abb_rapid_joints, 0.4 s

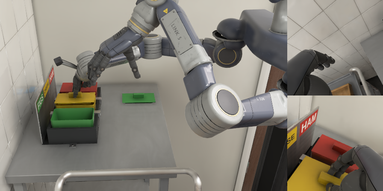R joints 28 86 -85 55 41 -102 126, 652 -348 134, 28 -11 -95, -16 -99 7, 11, tips 15 32 124, 23 58 126, 7 58 125, -10 43 56, -22 42 51. L joints 14 107 -53 75 63 -110 52, 535 50 389, 0 0 -100, -100 0 0, 96, tips 15 12 123, 21 -106 124, 4 -106 125, -13 -107 122, -28 -104 102. Torso joints 574. Base. Camera 623 802 754, -19 -85 -49, -98 20 2
T_ROB_R: MoveAbsJ [27.6,85.7,-85.0,55.2,40.6,-102.4,126.1], vmax, fine, tool0;
T_ROB_R: g_MoveTo 11.2;
T_ROB_R: Set_thumb [15.0,32.0,124.2];
T_ROB_R: Set_index [23.5,58.2,125.8];
T_ROB_R: Set_middle [6.9,58.3,125.1];
T_ROB_R: Set_ring [-10.0,43.2,55.8];
T_ROB_R: Set_little [-21.8,41.8,50.5];
T_ROB_L: MoveAbsJ [13.7,107.4,-53.4,74.9,63.1,-110.3,51.6], vmax, fine, tool0;
T_ROB_L: g_MoveTo 96.0;
T_ROB_L: Set_thumb [15.1,12.0,123.1];
T_ROB_L: Set_index [21.1,-105.7,124.2];
T_ROB_L: Set_middle [4.0,-106.2,125.3];
T_ROB_L: Set_ring [-12.5,-106.9,121.5];
T_ROB_L: Set_little [-28.1,-104.4,102.2];
Set_torso [574.4];
Set_base [0.0,0.0,0.0];

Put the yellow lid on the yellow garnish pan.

T_ROB_R: MoveAbsJ [28.1,85.1,-85.3,55.5,40.0,-101.8,125.9], vmax, fine, tool0;
T_ROB_R: g_MoveTo 0.0;
T_ROB_R: Set_thumb [17.4,47.0,119.4];
T_ROB_R: Set_index [22.0,50.5,123.0];
T_ROB_R: Set_middle [6.3,52.9,122.9];
T_ROB_R: Set_ring [-10.4,42.6,56.0];
T_ROB_R: Set_little [-21.3,41.4,51.4];
